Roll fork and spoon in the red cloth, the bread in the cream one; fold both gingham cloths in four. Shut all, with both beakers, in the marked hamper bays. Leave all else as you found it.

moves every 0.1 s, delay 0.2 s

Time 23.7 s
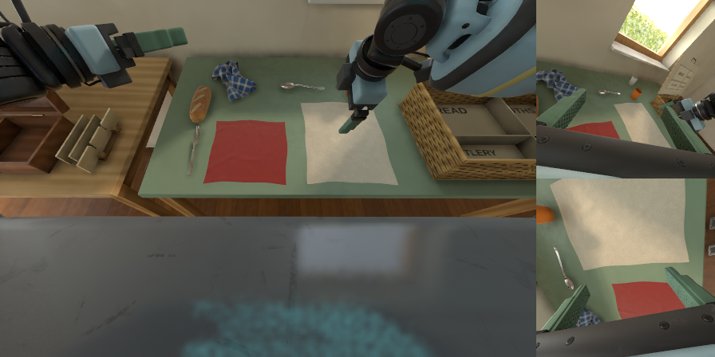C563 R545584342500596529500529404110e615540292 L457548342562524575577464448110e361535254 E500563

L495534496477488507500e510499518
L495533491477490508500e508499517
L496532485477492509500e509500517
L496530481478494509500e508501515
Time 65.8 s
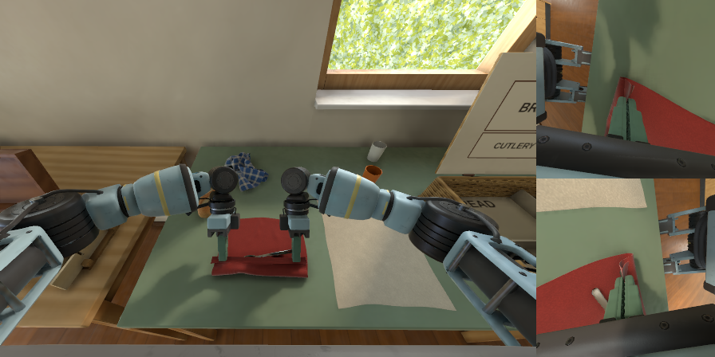C545 R519630302500576435500435424002e585580297 L471628301500576436499564576001e407574295 E500545

hold
hold
L500500500499500500500
hold
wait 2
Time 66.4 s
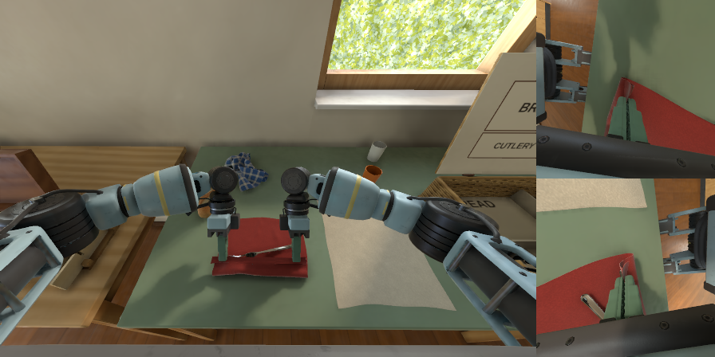C545 R519630302500576435500435424002e585580297 L471628301500576435499565576001e407574295 E500545

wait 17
R500499497503500500500 L500500497503500500500e494495499
R500498493506500500500 L500499493507500500500
R500497489510500500500 L500498490510500500500
R500497487512500500500e516492498 L500498488512500499500
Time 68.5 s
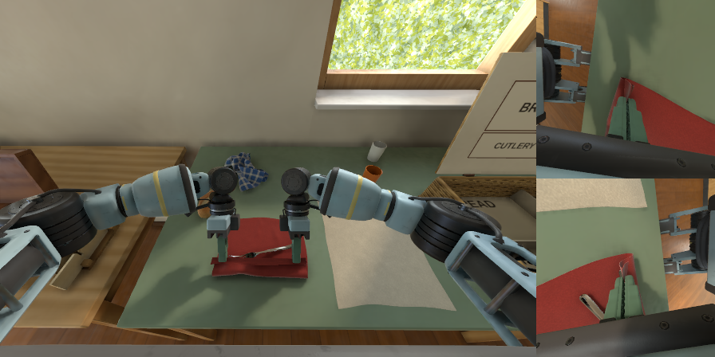C545 R519630300500578438500438422002e586580296 L471628300500578438499562578001e407573295 E500545

R500497487513500500500 L500497487513501499500
R500497487513500500500 L500497487514501500500
R500499486514500500500 L500499486514500500500
R501501486514500500500 L500502486513500500500
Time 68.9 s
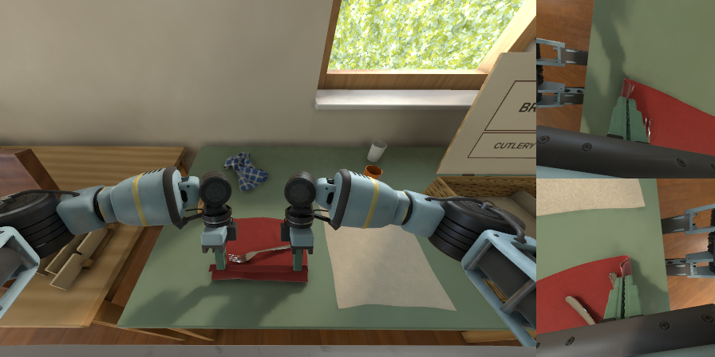C545 R519628296500587451500451413002e592577296 L471627296501587451500549587001e400571293 E500545

R500504487513500500500 L500504487513500500500
R500505487513500500500 L500505487513500500500
R500506486514500500500 L500506486514500500500
R501507486514500500500 L500506486514500500500
